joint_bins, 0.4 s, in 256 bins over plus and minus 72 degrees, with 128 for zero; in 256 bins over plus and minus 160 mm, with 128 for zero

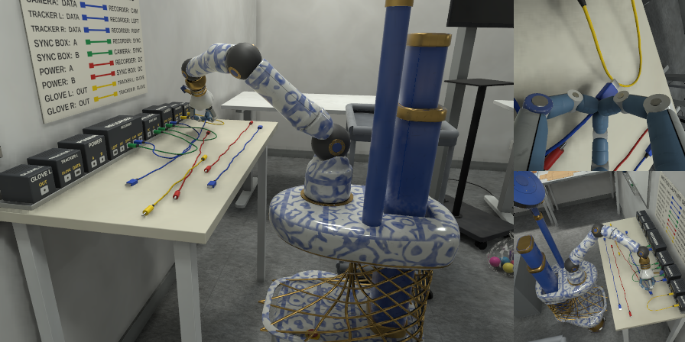R joints -20 45 -65 84 13 52 113, 542 -319 840, 2 -59 -81, -86 -43 29, 1, tips 0 -9 132, 6 3 130, -8 6 132. Torso joints 301. Base. Camera 74 1070 1156, 18 -92 -35, -98 -19 1

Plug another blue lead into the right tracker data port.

128 127 128 129 128 127 126 0 128 128 128 128 128 128 128 128 128 128 128 128 128
